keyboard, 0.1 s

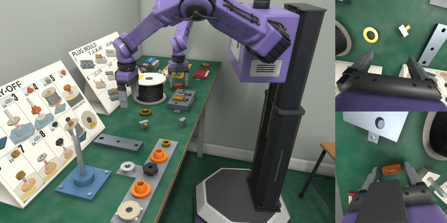R 52 525 1272, 0 100 0, -97 0 -24, 72. L -151 447 928, 0 100 0, -30 1 -95, 94. Base. Camera 553, 0 48 88, 100 1 0

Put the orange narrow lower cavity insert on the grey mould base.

R> x40
